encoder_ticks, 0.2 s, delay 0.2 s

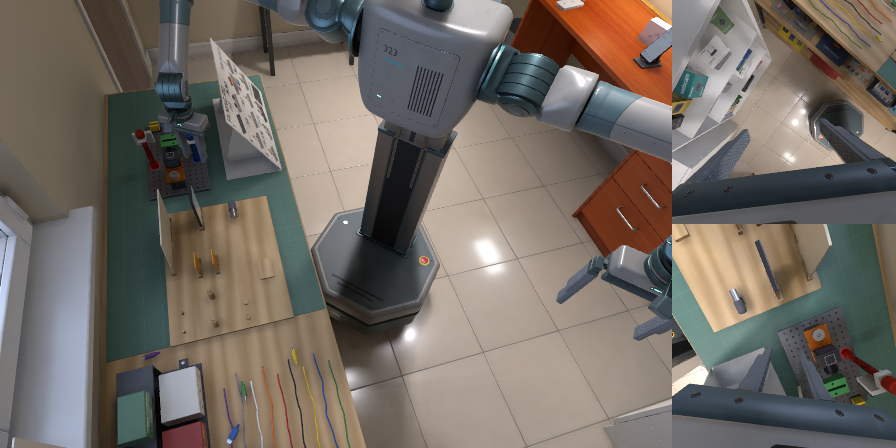R joints 46 95 -80 120 -105 60 16, 338 -555 922, -1 -1 -100, 24 -97 0, 44. L joints 146 83 -130 113 101 -102 29, 433 532 1218, 0 0 -100, 0 -100 0, 128. Torso joints 835. Base. Camera 930 214 1928, -49 -23 -84, -48 87 5
2574,3125,1143,3415,849,2734,2229,44,3705,2998,573,3336,3202,884,2377,128,835,0,0,2048

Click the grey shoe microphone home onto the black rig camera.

2560,2961,1158,3478,723,2826,2189,44,3706,2998,573,3337,3202,884,2377,128,835,0,0,2048
